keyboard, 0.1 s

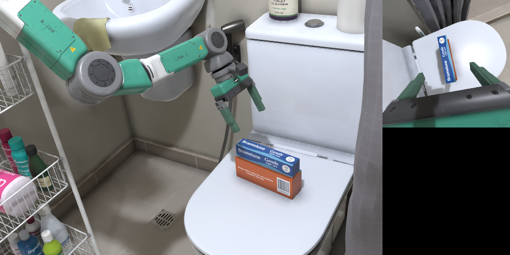R 71 650 1026, 37 87 -31, -66 1 -75, 110. Camera 1290, -7 54 84, 99 13 0

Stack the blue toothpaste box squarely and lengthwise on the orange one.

> a1 r1
